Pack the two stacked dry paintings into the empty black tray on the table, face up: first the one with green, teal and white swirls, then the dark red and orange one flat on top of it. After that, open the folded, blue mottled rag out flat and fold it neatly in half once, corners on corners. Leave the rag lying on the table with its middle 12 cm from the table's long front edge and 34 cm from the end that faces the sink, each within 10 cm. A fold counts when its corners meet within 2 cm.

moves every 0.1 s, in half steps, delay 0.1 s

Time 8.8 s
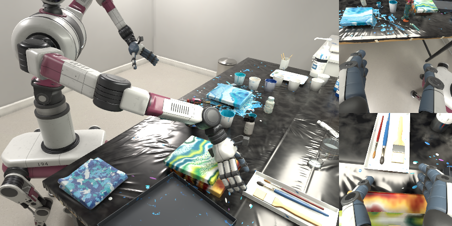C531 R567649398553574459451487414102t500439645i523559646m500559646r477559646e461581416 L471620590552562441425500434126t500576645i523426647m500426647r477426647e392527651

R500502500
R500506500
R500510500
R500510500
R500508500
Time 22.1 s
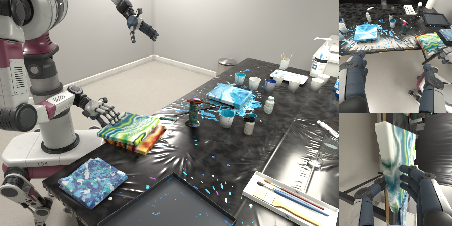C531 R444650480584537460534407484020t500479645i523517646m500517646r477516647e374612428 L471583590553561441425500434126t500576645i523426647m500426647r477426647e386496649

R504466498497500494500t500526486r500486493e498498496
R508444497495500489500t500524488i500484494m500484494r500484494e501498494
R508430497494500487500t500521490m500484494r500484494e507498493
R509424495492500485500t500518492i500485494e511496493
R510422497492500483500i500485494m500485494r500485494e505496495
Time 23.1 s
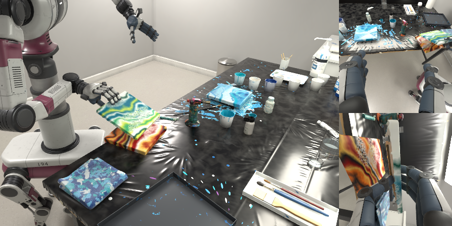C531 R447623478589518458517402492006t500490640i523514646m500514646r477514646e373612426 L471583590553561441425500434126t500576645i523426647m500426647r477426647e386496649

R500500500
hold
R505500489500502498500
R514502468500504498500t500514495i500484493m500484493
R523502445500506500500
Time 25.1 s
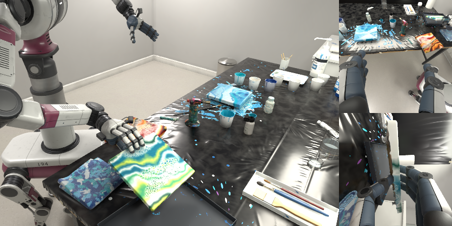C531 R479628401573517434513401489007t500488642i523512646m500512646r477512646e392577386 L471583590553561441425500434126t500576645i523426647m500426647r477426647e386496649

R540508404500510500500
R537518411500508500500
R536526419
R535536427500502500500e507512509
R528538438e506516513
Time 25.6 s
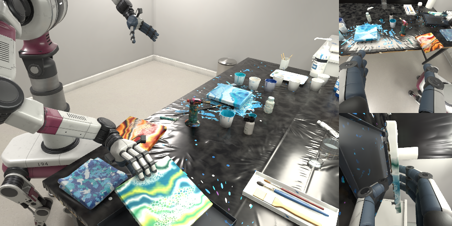C531 R490632376569517429512401488007t500487643i523512646m500512646r477512645e396574386 L471583590553561441425500434126t500576645i523426647m500426647r477426647e386496649

R520536453502500504500e505512511
R512526470507500507500e506500503
R505518489511500511500e505488493
R500510500512498513500e504480487
R499508504514498512500e504478487
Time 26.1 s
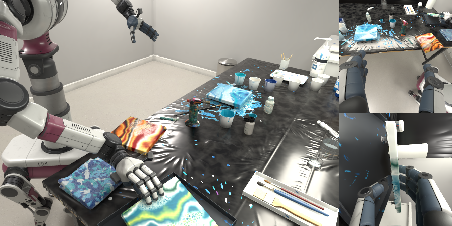C531 R494639367567525430517403482007t500487643i523511646m500511646r477511645e398573386 L471583590553561441425500434126t500576645i523426647m500426647r477426647e386496649

R496508502514500512500e503478490
R499506504514500512500t500518492i500487493m500487493r500488494
R498506502514500512500t500521491i500486493m500486493r500486494
R498506502514500512500
R498506502512500513500
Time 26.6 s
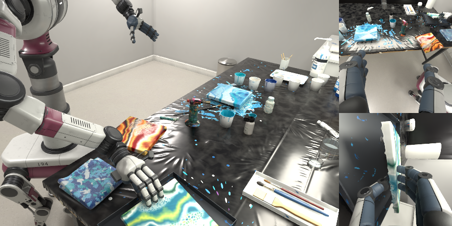C531 R493642368563541434528409470008t500485644i523510645m500510645r477510644e398568383 L471583590553561441425500434126t500576645i523426647m500426647r477426647e386496649

R498506502512500513500
R498504502509500509500t500524489i500488495r500489496
hold
Rt500525488m500489495
hold
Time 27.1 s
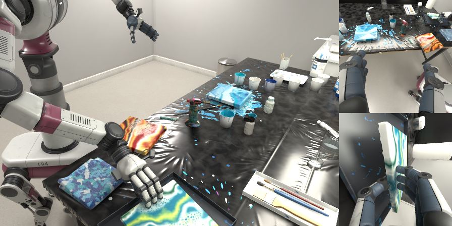C531 R493643368560550437534413464008t500484645i523509644m500509644r477509644e398566382 L471583590553561441425500434126t500576645i523426647m500426647r477426647e386496649

hold
R502498500504500503500t500513495i500494498m500494498r500494498
R504494499507500507500t500499500i500499500m500499500r500499500
R506492497511500511500t500499500i500501500m500501500r500501500
R507494493516500516500t500498499i500503500m500503500r500503500
R507496491521500520500t500498499i500504500m500504500r500505500
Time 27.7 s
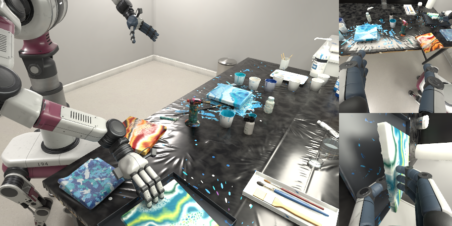C531 R494642368556559441541419458014t500479646i523510644m500510644r477510644e399563381 L471583590553561441425500434126t500576645i523426647m500426647r477426647e386496649

R507498491523500521500t500495499i500510501m500510501r500510501
R505500493525500523500t500486499i500521502m500522502r500522502
R505504495525500525500t500481498i500525501m500525501r500523502
R504508498523500523500t500481498i500517501m500517501r500516501
R500512500523500519500t500485497i500508500m500507500
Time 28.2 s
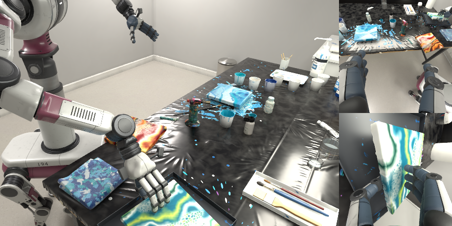C531 R495643367541580456555440443054t500462645i523534646m500534646r477533646e402558380 L471583590553561441425500434126t500576645i523426647m500426647r477426647e386496649

R498514502518500518500t500491498e509508507
R499514504514500514500t500496499
R497516504509500509500t500499500
R496510502504500503500t500505501
R493506505t500508501
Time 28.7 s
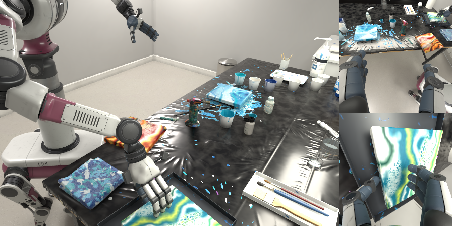C531 R494647368533588466561453436063t500455643i523536646m500535646r477535646e404560382 L471583590553561441425500434126t500576645i523426647m500426647r477426647e386496649

R493498505t500508501
R497476504t500506501
R498454502
R499428504
R494418513
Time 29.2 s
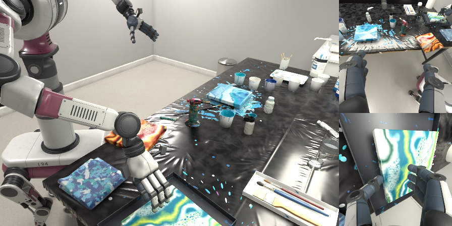C531 R493638369533588466561453437055t500463645i523536646m500535646r477535646e402554379 L471583590553561441425500434126t500576645i523426647m500426647r477426647e386496649

R482432545497496494500
R469460574493492489500
R460484594490492485500
R456498598490492485500e483504496
R456504600490490485500
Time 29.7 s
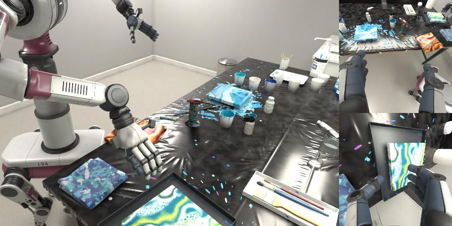C531 R485628388543582462559443444055t500463645i523536646m500535646r477535646e396547375 L471583590553561441425500434126t500576645i523426647m500426647r477426647e386496649

R456506600490490487500
R458506600490492487500
R458506600488492485500
R458504600488490485500e511558521
R456504598490490485500e509568527
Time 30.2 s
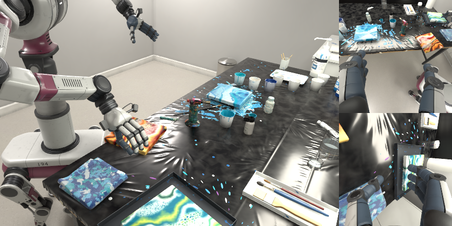C531 R474629414557571459555430455055t500463645i523536646m500535646r477535646e397557378 L471583590553561441425500434126t500576645i523426647m500426647r477426647e386496649

R456506598490492485500
R456506600488492485500
R458504600488492487500e517582552
R458504600490490487500e512584559
R456506598490490485500e511584567
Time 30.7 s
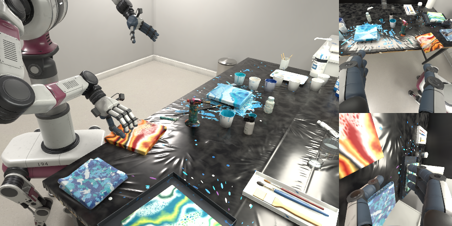C531 R463629441569559458548419466055t500463645i523536646m500535646r477535646e401578390 L471583590553561441425500434126t500576645i523426647m500426647r477426647e386496649

R456506598488492485500e512582575
R458504600488492485500e510576581
R458506600488490485500e495576585
R458510598490490483500e469580587
R460518594490490485500e444578586
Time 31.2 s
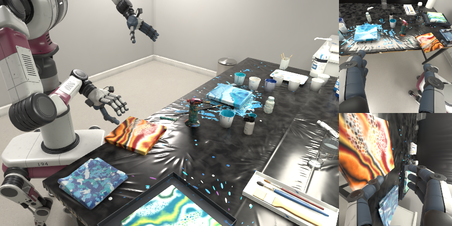C531 R452631467580544459538410479055t500463645i523536646m500535646r477535646e400599412 L471583590553561441425500434126t500576645i523426647m500426647r477426647e386496649

R467544575493494489500e427564572
R474572552495496493500e417548557
R485588526e430532537
R493586507e460516521
R498568498e483508510
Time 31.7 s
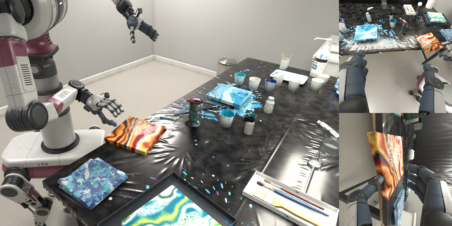C531 R446648479584537459533407484055t500463645i523536646m500535646r477535646e383611426 L471583590553561441425500434126t500576645i523426647m500426647r477426647e386496649

R498548498
R498526500
R500508500
hold
hold
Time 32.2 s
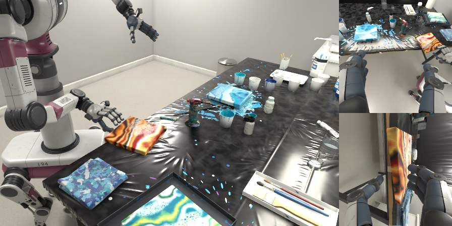C531 R446654479584537460534407484055t500463645i523536646m500535646r477535646e383611427 L471583590553561441425500434126t500576645i523426647m500426647r477426647e386496649

R513500494t500504500i500496500m500496500r500496500
R527500489t500505500i500495500
R532500484m500495500r500495500
R527500487t500505500i500495500m500496500r500496500
R515500492t500505500i500495500m500496500r500496500
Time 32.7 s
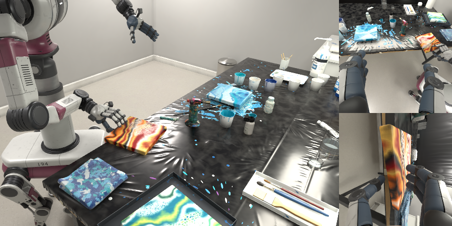C531 R451654477584537460534407484046t500467645i523531646m500531646r477531646e386610425 L471583590553561441425500434126t500576645i523426647m500426647r477426647e386496649

Rm500496500r500496500
Rt500505500i500496500m500496500r500496500
Rt500505500i500496500m500496500r500496500
Ri500496500m500496500r500496500
Rt500505500i500496500m500496500r500496500
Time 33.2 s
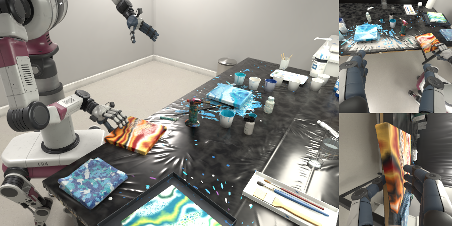C531 R452654476584537460534407484034t500474645i523525646m500525646r477525646e386610425 L471583590553561441425500434126t500576645i523426647m500426647r477426647e386496649

Rt500504500i500496500m500496500r500496500
Rt500504500i500496500m500496500r500496500
Rt500504500i500496500m500496500r500496500
Rt500504500i500496500m500496500r500496500
Rt500504500i500496500m500496500r500496500
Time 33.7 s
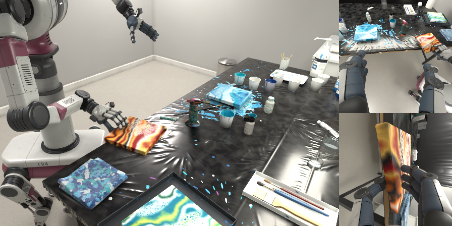C531 R452654476584538460534407484024t500479645i523519646m500520646r477520646e386610425 L471583590553561441425500434126t500576645i523426647m500426647r477426647e386496649

Rt500499500i500496500m500496500r500496500
Ri500496500m500496500r500496500
Ri500496500m500496500r500496500
Ri500496500m500496500r500496500
R500496500i500501500m500496500r500499500
R504478499498500496500t500505498i500498499m500498499r500498499e498498498
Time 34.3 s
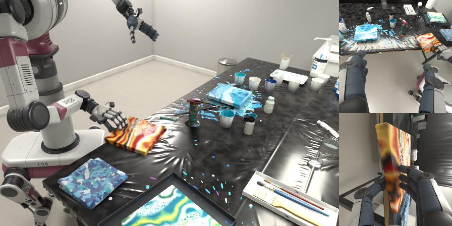C531 R452654476584537460534407484020t500477645i523514647m500514646r477515647e386610425 L471583590553561441425500434126t500576645i523426647m500426647r477426647e386496649

R506458497495500491500t500517494i500493497m500494497r500493497e501496494
R507440495492500487500t500527488i500487495m500489495r500488495e507494491
R510428497492500483500t500527487i500486494m500487494r500487494e511494489
R512424496492500483500t500523489i500485494m500485494r500485494e505496491
R510428497494500485500t500520491i500484493m500484493r500484493e487502496
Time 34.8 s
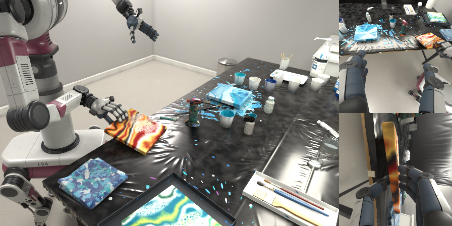C531 R454640475587527458524404489009t500487641i523513646m500513646r477513646e387609423 L471583590553561441425500434126t500576645i523426647m500426647r477426647e386496649

R508440497494500487500t500517492e476504499
R504456498495500489500t500517493e474506503
R502476498e484504502
Re494502501
hold
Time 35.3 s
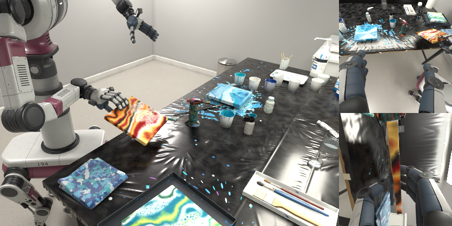C531 R455628475589518457516402492008t500487641i523513646m500513646r477513646e383610423 L471583590553561441425500434126t500576645i523426647m500426647r477426647e386496649

hold
R507498479498502498500
R516496454498506498500
R525494428500508498500t500516493i500483492m500483492r500483492e502476455
R531494413500510498500e501470445
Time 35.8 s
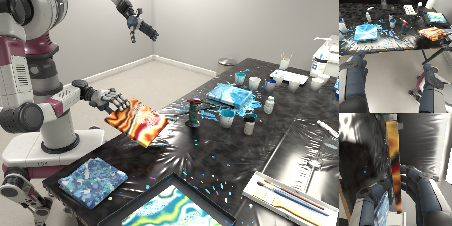C531 R458627466587517454515401492008t500487641i523513646m500513646r477513646e384607417 L471583590553561441425500434126t500576645i523426647m500426647r477426647e386496649

R534494401500512500500e505464441
R535494397500512500500e506460439
R535492397500512500500e505458441
R535490397500512498500e505458447
R535490397500512498500t500516494e506456449
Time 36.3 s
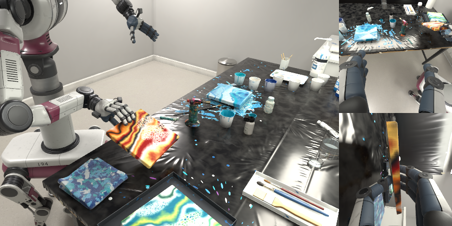C531 R468626439582517446514401490008t500487641i523512646m500512646r477512646e385596401 L471583590553561441425500434126t500576645i523426647m500426647r477426647e386496649

R535492397500512500500
R535492397500514500500e522444453
R535492397500514500500e532438454
R537492394498512500500e531436456
R535492395498512500500e527438462
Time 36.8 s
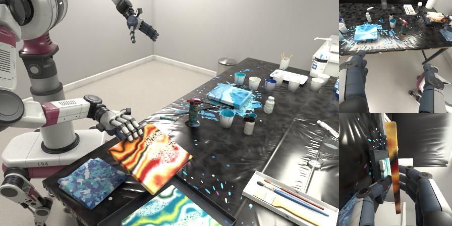C531 R477624410575517437513401489008t500486642i523512646m500512646r477512646e391581389 L471583590553561441425500434126t500576645i523426647m500426647r477426647e386496649

R535492397500512500500e522444469
R535494397500512500500e521448475
R536502401500512500500
R534510407500510500500
R532524417
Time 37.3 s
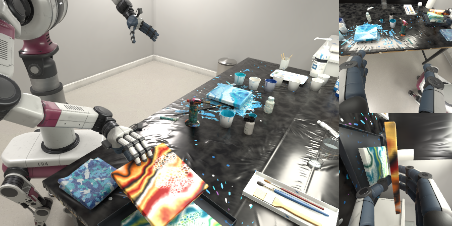C531 R487624383568517429512401488008t500486642i523512646m500511646r477511646e395570383 L471583590553561441425500434126t500576645i523426647m500426647r477426647e386496649

R531534426
R527538440502500502500
R520538455504500503500e503514508
R511532476507500507500e499508504
R501526494511500511500e498498498
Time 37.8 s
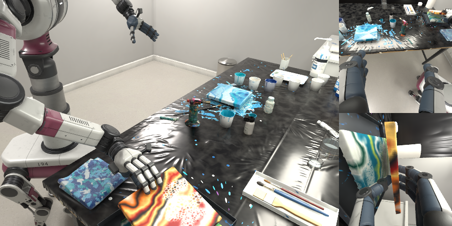C531 R493633369567521429514402485008t500486642i523511646m500511646r477511646e397571384 L471583590553561441425500434126t500576645i523426647m500426647r477426647e386496649

R496518502514500512500e497490494
R495518505514498512500
R497520504514498514500
R497520504514500514500m500486494r500486493
R497518504512500513500
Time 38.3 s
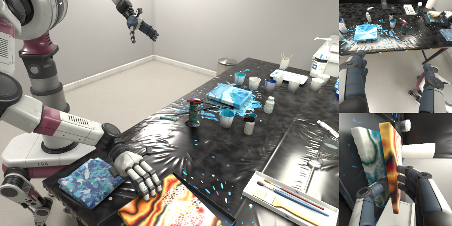C531 R492639369564537433526407473009t500483644i523509645m500510645r477510645e397568383 L471583590553561441425500434126t500576645i523426647m500426647r477426647e386496649

R499514504511500509500t500522490i500487494m500488495
R499508504507500505500
R500504502504500503500i500488495m500489495r500489495
hold
R500500500
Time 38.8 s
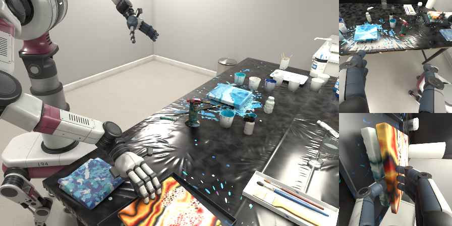C531 R492641370562544435530410468010t500481645i523509644m500509644r477509644e397568383 L471583590553561441425500434126t500576645i523426647m500426647r477426647e386496649

Rt500519492i500491496m500492497r500492497
R502500500502500504500t500506498i500497499m500497499r500497499
R506498499507500507500t500499500i500501500m500501500r500501500
R508496497512500513500t500498500i500502500m500502500r500502500
R507494493516500516500t500498499i500504500m500504500r500504500
R507494491521500520500t500498499i500505500m500505500r500505500
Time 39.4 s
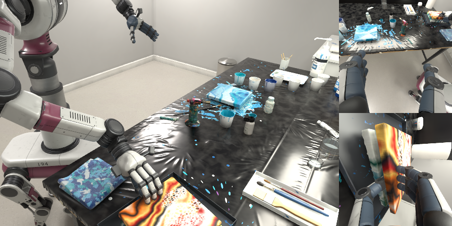C531 R493640369558553438537415462017t500477646i523511644m500511644r477511644e398564381 L471583590553561441425500434126t500576645i523426647m500426647r477426647e386496649

R507496493525500523500t500490499i500517502m500516502r500517502
R505498493525500525500t500482498i500521502m500525501r500522502
R505500495525500525500t500481498i500523501m500523501r500522502
R502504498525500523500t500482499i500513501m500513501r500513501
R500510500525500521500t500484499i500506500r500505500
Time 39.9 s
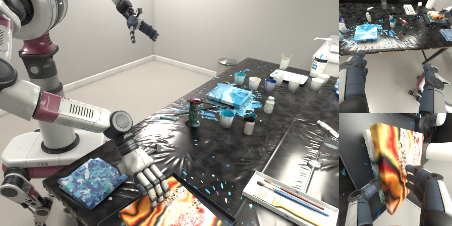C531 R494640368545576453552435445054t500464643i523535646m500536646r477534646e400558380 L471583590553561441425500434126t500576645i523426647m500426647r477426647e386496649

R498514500520500518500t500487500m500500501
R496516502516500514500m500499500
R499510504509500509500t500496501
R495504507t500504501
R493502507t500510501
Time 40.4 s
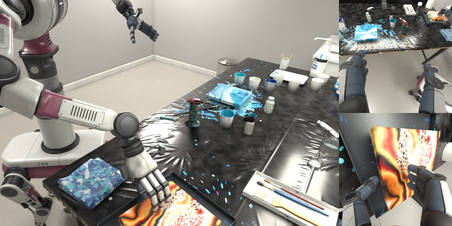C531 R493643369536585463559448438066t500452644i523536646m500536647r477535646e402557380 L471583590553561441425500434126t500576645i523426647m500426647r477426647e386496649

R493498505t500510501
R495482505
R496462502
R491444507
R484434514
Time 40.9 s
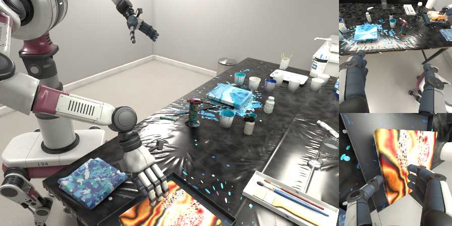C531 R491636371536585462559448438056t500462645i523536646m500535647r477535646e400552378 L471583590553561441425500434126t500576645i523426647m500426647r477426647e386496649

R476436519t500501500
R474444519
R478456517
R485470512
R493484507
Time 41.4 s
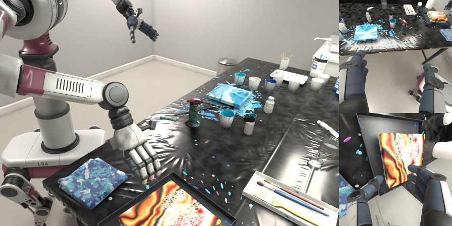C531 R486623375536585462559448438056t500462645i523536646m500535647r477535646e395543374 L471583590553561441425500434126t500576645i523426647m500426647r477426647e386496649

hold
R500500500
hold
Rr500501501
Rt500495502i500510502m500506502r500511502
Rt500482504i500529502m500518503r500531501
Rt500473503i500546495m500530502r500546495
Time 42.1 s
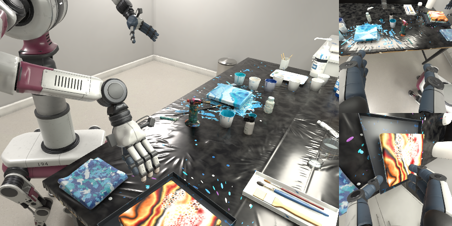C531 R485622375536585462559448438066t500458647i523546648m500541648r477546648e394542374 L471583590553561441425500434126t500576645i523426647m500426647r477426647e386496649

Rt500469499i500550487m500532498r500549487
Ri500539483m500523497r500538483
Ri500521488r500521488
Rt500491497i500509493r500513490
Rt500495498i500505495
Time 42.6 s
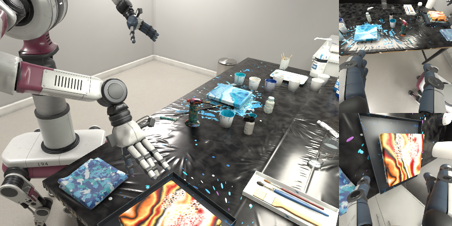C531 R485622375536585462559448438126t500428646i523599633m500574647r477599632e394542374 L471583590553561441425500434126t500576645i523426647m500426647r477426647e386496649

Rt500501499i500504496m500496500
R495502505504506498500t500511500m500488500
R489504511507514495500t500511500
R484508518511520491500t500510499m500490499
R481510523512524486500t500507499m500490499
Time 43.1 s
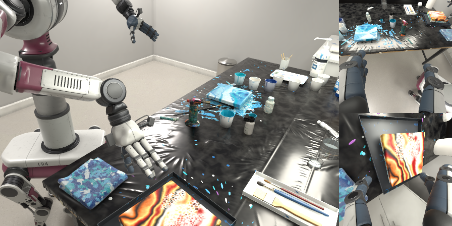C531 R483623378536586463551449431108t500437646i523598633m500562647r477603629e394542374 L471583590553561441425500434126t500576645i523426647m500426647r477426647e386496649

R479510525514528486500t500506499m500489499
R477510527514530486500t500506500m500488500
R477512527514530486500t500506500m500487500
R477512527516530486500t500507500m500487501
R477512527516530486500t500508500m500488500
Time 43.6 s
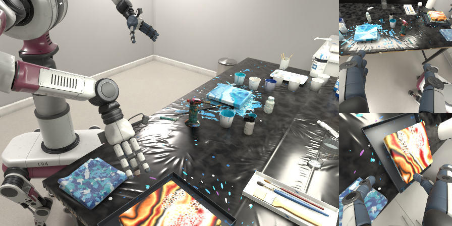C531 R478626385538586465523454414082t500445645i523598633m500544647r477603629e392541373 L471583590553561441425500434126t500576645i523426647m500426647r477426647e386496649

R477512527514532486500t500509500m500488500
R477510527514532484500t500509500m500488500
R477510527514530484500t500509500m500488500
R477512525516530486500t500509500m500495500
R477512527516530486500t500509500m500495500
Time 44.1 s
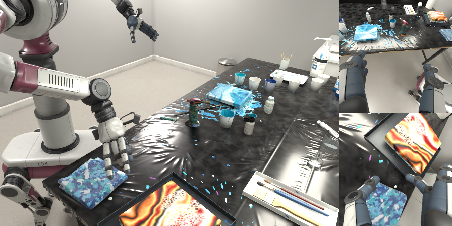C531 R471629392540585465492466406055t500456645i523598633m500528647r477603629e391540373 L471583590553561441425500434126t500576645i523426647m500426647r477426647e386496649

R477512527514530486500t500511500m500497500
R477512527514530486500t500511500
R477512527516530486500t500512500
R477512527516530484500t500503499m500493498r500499501
R477510527514530484500t500511497i500502499m500480494r500496504
